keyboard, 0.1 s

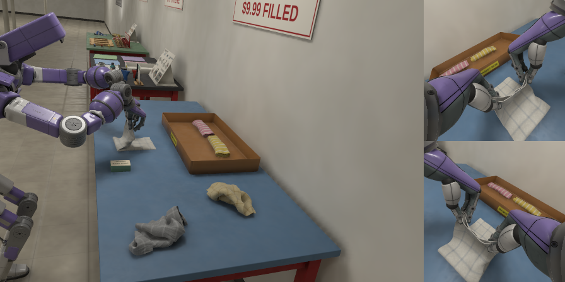R -308 578 1508, -20 97 15, 79 7 60, 0, tips 14 36 126, 22 49 125, 3 52 126, -12 47 121. L -344 577 1602, -4 97 -25, -99 -6 -9, 0, tips 18 -38 126, 25 -51 126, 4 -46 125, -12 -46 122. Base. Camera 694, 5 37 93, 99 -12 0

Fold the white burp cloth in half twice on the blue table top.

R> d5 f6 w3 j1 L> d5 f5 w2
